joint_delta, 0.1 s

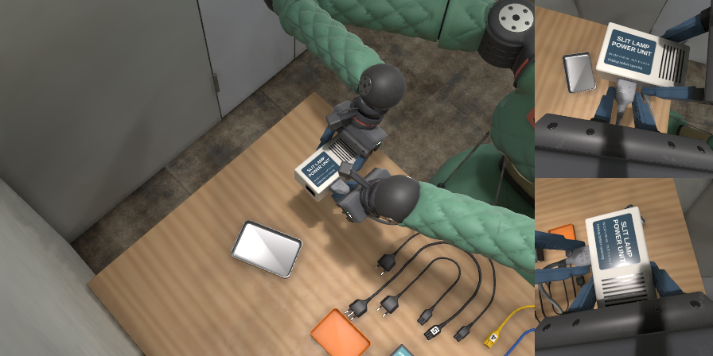R joints 86 55 -54 133 -100 105 65, 619 -227 232, 51 5 -86, 10 -100 0, 75. L joints 139 19 -122 109 -34 36 -24, 654 -159 238, 6 -56 -83, -99 -11 0, 29. Torso joints 446. Camera 1048 175 1506, -21 -33 -92, -80 60 -3

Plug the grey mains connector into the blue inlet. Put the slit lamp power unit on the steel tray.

R513507486502500492502489 L501501499503499501501471
